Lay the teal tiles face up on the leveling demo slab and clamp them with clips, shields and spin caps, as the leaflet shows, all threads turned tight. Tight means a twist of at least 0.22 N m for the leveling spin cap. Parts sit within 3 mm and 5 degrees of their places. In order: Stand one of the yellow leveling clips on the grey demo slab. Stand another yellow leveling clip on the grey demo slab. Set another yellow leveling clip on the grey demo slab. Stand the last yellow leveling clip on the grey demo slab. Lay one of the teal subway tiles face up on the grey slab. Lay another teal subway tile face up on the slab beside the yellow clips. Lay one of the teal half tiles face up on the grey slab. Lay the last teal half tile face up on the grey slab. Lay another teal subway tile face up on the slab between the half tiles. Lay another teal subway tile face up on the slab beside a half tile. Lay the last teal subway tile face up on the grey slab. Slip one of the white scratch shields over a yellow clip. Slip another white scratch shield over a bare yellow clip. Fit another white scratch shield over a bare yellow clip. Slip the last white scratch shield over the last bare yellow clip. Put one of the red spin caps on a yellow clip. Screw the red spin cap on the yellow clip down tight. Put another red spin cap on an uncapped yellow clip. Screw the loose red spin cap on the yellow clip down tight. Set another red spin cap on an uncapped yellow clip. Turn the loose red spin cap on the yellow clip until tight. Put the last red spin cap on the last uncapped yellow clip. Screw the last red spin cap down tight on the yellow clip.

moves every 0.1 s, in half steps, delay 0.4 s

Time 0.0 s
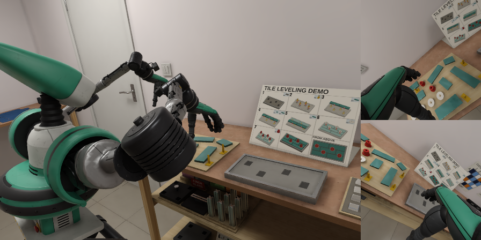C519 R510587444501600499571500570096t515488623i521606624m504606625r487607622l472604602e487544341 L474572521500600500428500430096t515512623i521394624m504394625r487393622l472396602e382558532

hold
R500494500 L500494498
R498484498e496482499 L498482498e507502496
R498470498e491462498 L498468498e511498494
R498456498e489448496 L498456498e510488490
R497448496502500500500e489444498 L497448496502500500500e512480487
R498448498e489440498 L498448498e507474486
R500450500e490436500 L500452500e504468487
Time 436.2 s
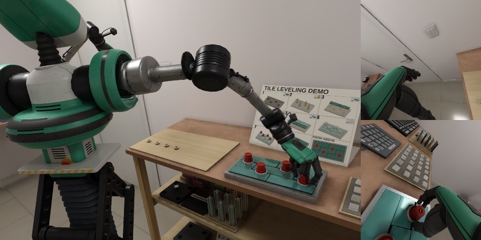C519 R589630427500600499562499421038t513520624i524574625m506573625r490541560l478540556e518527411 L408533585500600500481500402096t515512623i521394624m504394625r487393622l472396602e338534535

R500500500500496500500e496504493
R500498498500474500500
R500498498500452500500
R500496498500460500500
Rt500503500i499498500m500498500
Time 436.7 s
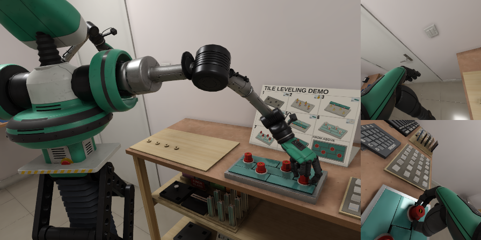C519 R589630427500600499562499421037t515521624i524573625m506573625r490540565l478539559e518527411 L407533585500600500481500402096t515512623i521394624m504394625r487393622l472396602e338534535

Rt500505500i499496500m500495500
hold
Rt500504500i500496500m500495500
Rt500504500i500496500m500495500
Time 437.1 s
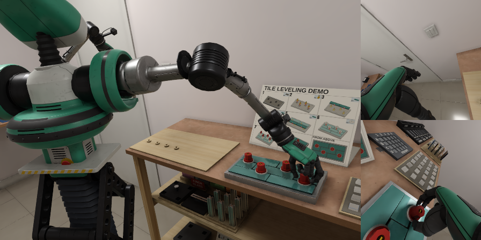C519 R589629426500600498578499438037t515521624i524573625m506573625r490540566l478539559e516526407 L408533585500600500481500402096t515512623i521394624m504394625r487393622l472396602e338534535

Rt500504500m500495500
Rt500501500i500496500m500495500
Rt500499500i500501500m500495500
Rt500501500m500499500
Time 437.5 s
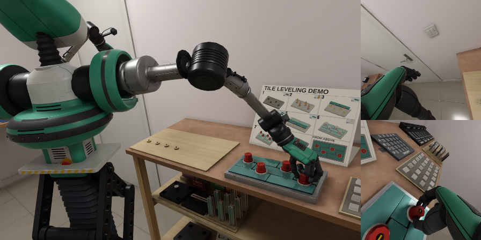C519 R589629427500600498579499439028t515526624i523569625m506568625r490540566l478539559e516526407 L408533585500600500481500402096t515512623i521394624m504394625r487393622l472396602e338534535

Rt501516496i499494499m500495498r500500498l501500499
Rt503528491i499488497m499490495r500500497l501500497
Rt502519494i499492498m499493496
Rt502520493i499491497m499491496r500500497
Rt502523491i498489496m500490495r500500497l500500498
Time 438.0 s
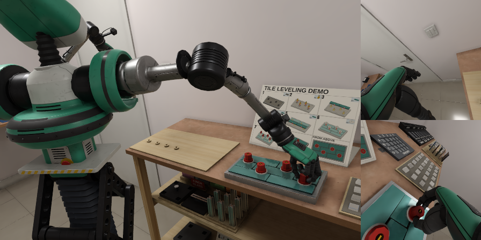C519 R589629427500600498579499438024t515526625i523567625m506562626r490540566l478539559e516526407 L408533585500600500481500402096t515512623i521394624m504394625r487393622l472396602e338534535

Rt502525490i498487496l501500498
Rt503529489i498486496m500488495r500500497l501501498
R500498500500504500500t503532487i498484495m500487494r500500497l500501498
R500500500500522500500t504535484i498482494m499485493l500500498
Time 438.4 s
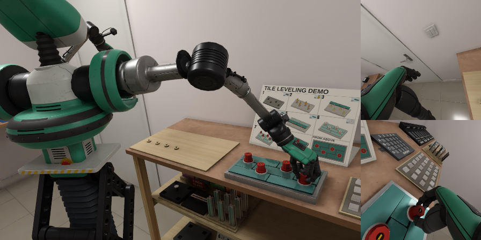C519 R589629427500600498579499438019t515530624i523566625m505561624r491540562l479539556e516526407 L407533585500600500481500402096t515512623i521394624m504394625r487393622l472396602e338534535

R500502500500540500500r499501497l500500498
R500502500500534500500i498483494l500501498
hold
hold
Rt509533485r500501499l500501499
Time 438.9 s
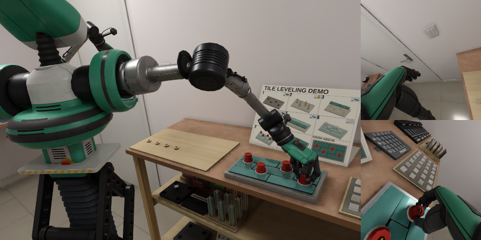C519 R589629427500600498572499431018t514531624i523565625m505561625r491540559l479540553e516526408 L407533585501600500481500402096t515512623i521394624m504394625r487393622l472396602e338534535

R500502498500504502500
R500502498500520502500
R500502500500538500500i497483494r500502499
R500502500500548500500
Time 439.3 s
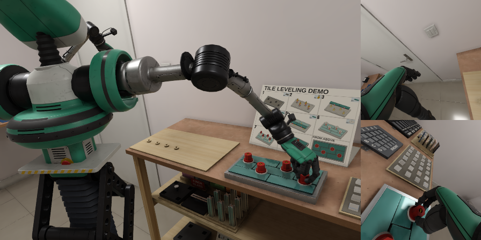C519 R589629427501600498564499424017t511531623i524565625m504561625r490541557l479541552e518527410 L407533585500600500481500402096t515512623i521394624m504394625r487393622l472396602e338534535

R500502500500546500500
R500502500500530500500t512533485m501484492
R500502500500514502500
Rt515532485i496483493
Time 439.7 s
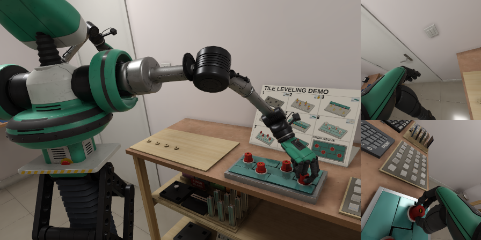C519 R589629427500600499551499414016t510531623i524564625m504561625r490543556l478542551e519529413 L407533585501600500481500402096t515512623i521394624m504394625r487393622l472396602e338534535

hold
R502500500500494500500
R502500498500466500500
R502500498500440500500t512525490i497486495m500489494e480484451
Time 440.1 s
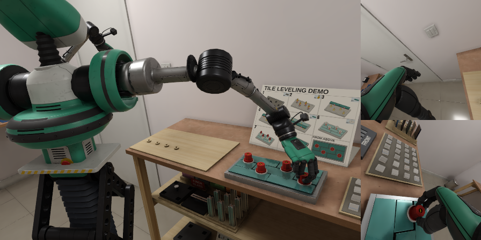C519 R589630427500600499534499406015t509532623i525564625m505560624r490543555l478542551e521531417 L407533585501600500481500402096t515512623i521394624m504394625r487393622l472396602e338534535

R502498498502450500500t503509498i499495499m500497499
Rt496500500i500499500m500502501
R504500501t495499500i501500500m500503501
Rt496499499i500501499m500504500
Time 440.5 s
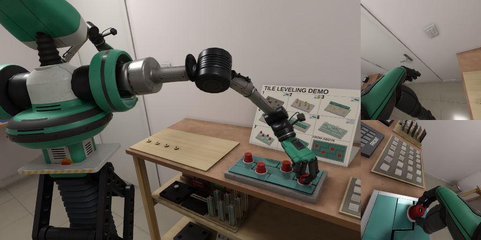C519 R589630427499600498548499412015t512532623i524565625m505559624r490543555l478542551e520530416 L407533585501600500481500402096t515512623i521394624m504394625r487393622l472396602e338534535

Rt498499499i500502500m500504500
Rt500495499i500505500m500507500r500499501l500499501
Rt503491500i500508500m501511500r500499502
Rt504493501i499506500r500498506l501498505
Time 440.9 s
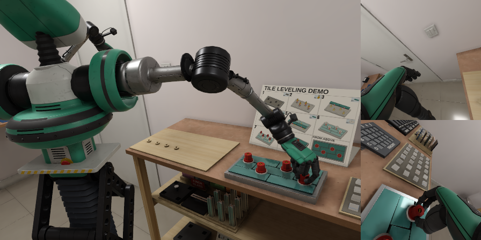C519 R589630427500600499561499421020t510529624i525566625m505561625r490543555l478542551e518528410 L408533585500600500481500402096t515512623i521394624m504394625r487393622l472396602e338534535

Rt504496501i499502500m501505500r500499504l500499503
Rt503499501i499499501m501501501r500498507l501499506
Rr500499505
Rr500499505l501499504
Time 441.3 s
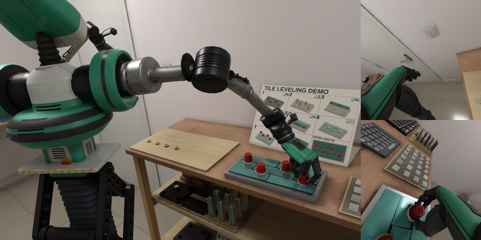C519 R589630427500600499561499421034t511523623i525573625m505570625r490542557l478541552e518528410 L407533585500600500481500402096t515512623i521394624m504394625r487393622l472396602e338534535

Rr500500502l500500502
hold
R500498498500494500500t501503500i500496500m500497500
R502496498500472500500t501505500i500494500m500494500
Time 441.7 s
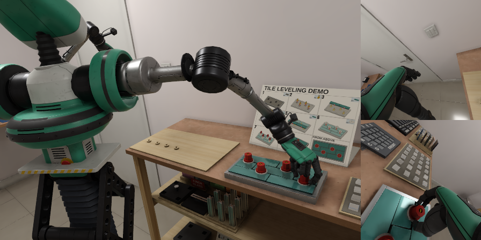C519 R589630427500600499561499421038t514521624i523573626m506573625r490540564l479540558e518528410 L408533585500600500481500402096t515512623i521394624m504394625r487393622l472396602e338534535

R501494496498452498500t500507500m500492500
R499494496500460498500t500504500i500494500
R498496498500482500500t500504500i500494500m500494500
Rt500501499i500499499m500499499
Rt501509498i499495498m500496498r500500499l500500499
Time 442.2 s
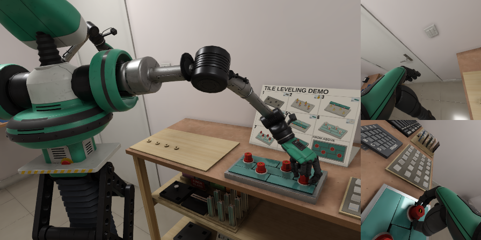C519 R589629427500600499567499426032t515523624i523570626m506570626r490540566l479539559e517528409 L408533585500600500481500402096t515512623i521394624m504394625r487393622l472396602e338534535

Rt501517495i499492497m500494497r500500497l501500497
Rt502520494i499490497m500492497
Ri499489497r500500497
Rt502519494i499488496m499493497r500500497l500500498
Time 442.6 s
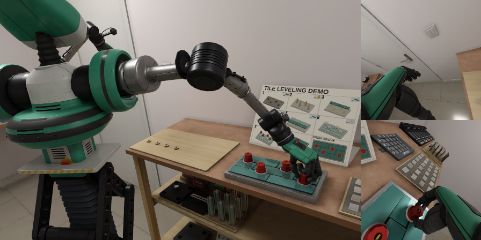C519 R589629426500600498579499439023t515526624i524566626m506563625r490540566l479539559e516526406 L407533585501600500481500402096t515512623i521394624m504394625r487393622l472396602e338534535

R502498500500506500500l500500498
R500498498500512500500i498488497r500500497l500500498
R500498498500514500500t502520494m500495498r500500497l501501498
R500498498500512500500
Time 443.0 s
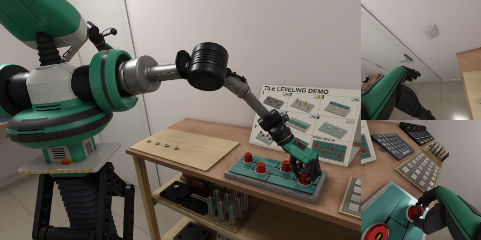C519 R589629426500600498579499439019t515529624i524566625m507561624r490540563l479539557e516526406 L407533585500600500481500402096t515512623i521394624m504394625r487393622l472396602e338534535

R500498498500508500500t502516495i498490497m500497499r500501498l500501498
Rt502510498i499494499m500499500
Rt501503500i500498500m500499500r499500500l500499500
Rt500499500i500501500m500500499r500499501l500499501
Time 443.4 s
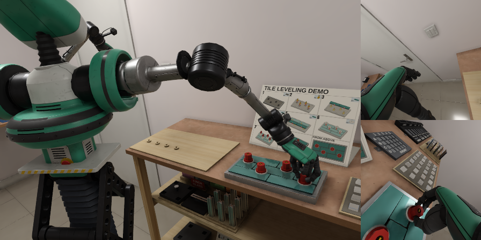C519 R589629426500600498575499434018t515529624i524565625m506559623r490540560l479540554e516526407 L408533585500600500481500402096t515512623i521394624m504394625r487393622l472396602e338534535

Rt500499500m500501500
Rt500499500i500502500m500502500
Rt500499499i500503499m500503500
Rt500495500i500506500m500508501r500500501l501500501
Rt500493500i500506500m500510501r500500503l501499502
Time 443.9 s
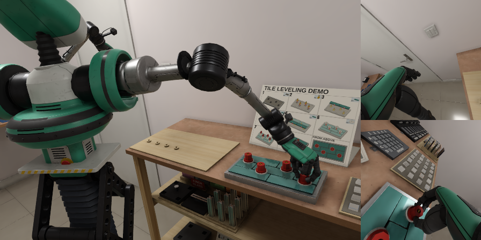C519 R589629426500600498573499431021t514527624i524566626m506560623r490540559l479540553e516526407 L408533585500600500481500402096t515512623i521394624m504394625r487393622l472396602e338534535

Rt501495500l501498503
Rt501498500m500505501
Rr500500502l500500502
Rr500500502l500500501
R498500500l500500501
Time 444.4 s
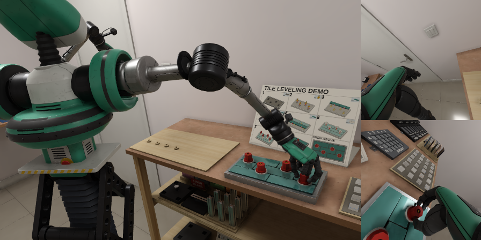C519 R589629426500600498573499431032t514522624i524571625m506567624r491539560l479539554e516526407 L408533585500600500481500402096t515512623i521394624m504394625r487393622l472396602e338534535

Rr499500502l500500501
Rl500500501
R500496500
R500476500r500501501l500501501
R498452500t500498500i500503500m501504500r500501501
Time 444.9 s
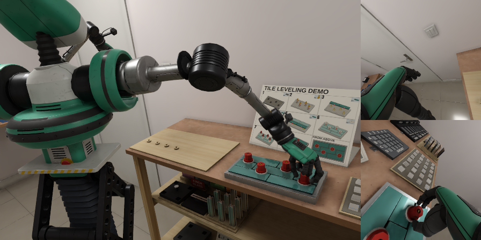C519 R589629426500600498573499431037t515520624i524573626m506572625r491539563l479538557e516526407 L408533585500600500481500402096t515512623i521394624m504394625r487393622l472396602e338534535

R490432500t500492500i500508500m501509500r500501501l500501501
R478424500t500489500i500511500m500511500
R459422500
R445424503
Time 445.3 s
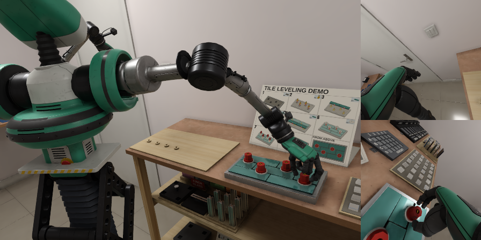C519 R589626426500600498573499431037t515520624i524573626m506572625r490540565l479539559e516526407 L408533585500600500481500402096t515512623i521394624m504394625r487393622l472396602e338534535

R442426504m500502500
R444432505e458472462
R454446503e463480469
R466460503
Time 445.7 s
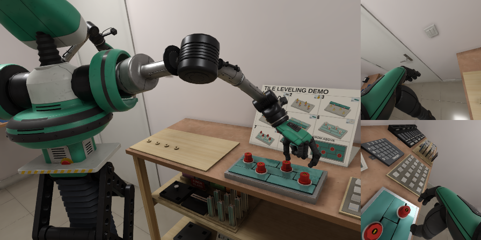C519 R583611426500600498572499431058t515510624i524584626m506583625r490540566l479539559e510519399 L408533585500600500481500402096t515512623i521394624m504394625r487393622l472396602e338534535

R482480502
hold
R500500500
hold
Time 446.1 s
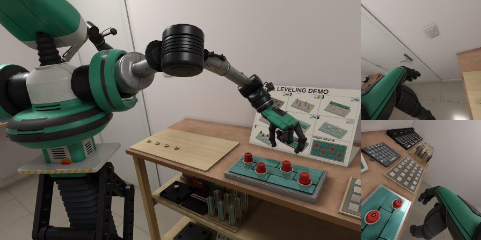C519 R573598427500600498572499431060t515509624i524584626m506584625r490540566l479539559e501513391 L407533585500600500481500402096t515512623i521394624m504394625r487393622l472396602e338534535

R504504499t500504500i500498500m500497500
R518522498500498500500t500506500i500495500m500495500
R538546498500494500500m500495500
R559566498500490500500t500505500i500495500m500495500
